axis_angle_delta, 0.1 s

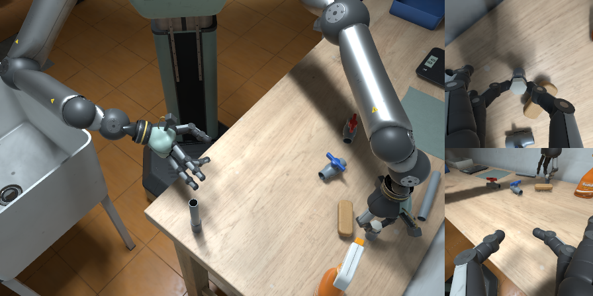R 495 38 114, 12 91 -39, 99 -11 4, 45, tips 0 -32 145, 23 102 129, 0 30 146, -23 102 129. L 718 436 62, 9 3 -100, 16 -99 -1, 20, tips 0 19 145, 23 -78 145, 0 -19 146, -23 -78 145. Camera 1068 32 940, -57 5 -82, 9 100 0

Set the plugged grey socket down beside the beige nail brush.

right position: 0.0 0.0 0.0; gripper: 4.5; thumb: 0.0 -0.1 0.0; index: 0.0 0.0 0.0; middle: 0.0 0.0 0.0; ring: 0.0 0.0 0.1
left position: 0.1 0.0 -0.1; rotation: 0.45 -0.58 0.68 0.1; gripper: 0.5; thumb: 0.0 -1.2 -0.4; index: 0.0 0.1 0.0; middle: 0.0 2.0 -0.8; ring: 0.0 0.0 0.0
